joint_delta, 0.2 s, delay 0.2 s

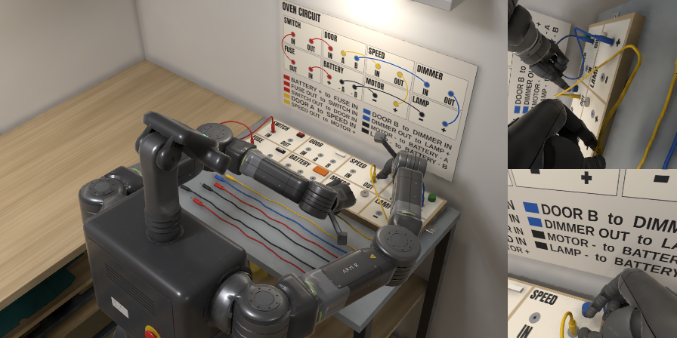R joints 85 16 -81 44 89 -39 35, 738 -47 71, 0 57 -82, 100 0 0, 5, tips 15 32 124, 16 61 126, 7 44 74, -9 40 65, -21 39 60. L joints 89 4 -93 91 35 -98 56, 533 -21 66, 19 51 -84, -95 31 -3, 0, tips 14 -36 125, 16 -57 127, 7 -44 67, -10 -42 60, -22 -41 54. Torso joints 226. Base. Camera -402 -664 1186, 54 53 -65, 67 -74 -5

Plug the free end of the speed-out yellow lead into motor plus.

R501501500501499500501501t500500500i500500500m500500500r500500499l500500500 L481574603520541577542500t501491498i501509498m500500499r500500500l500500500 B500500500
